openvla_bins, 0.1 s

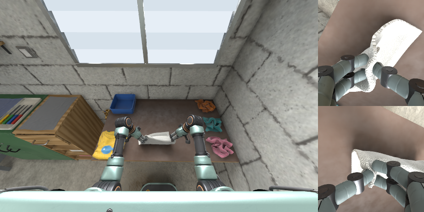R 107 230 751, -40 61 68, -86 0 -51, 0, tips 0 -5 141, 12 9 145, -12 9 145. L -113 236 767, 37 59 71, -60 -43 67, 3, tips 0 9 143, 12 -11 146, -12 -11 145. Base. Head 0 50. Camera 857, 0 -64 -77

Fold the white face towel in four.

128 128 128 128 128 128 0 128 128 128 128 128 128 128 128 128 128 128 128 128 128 128 0 128 128 128 128 128 128 128 128 128 129 128 128 128 128
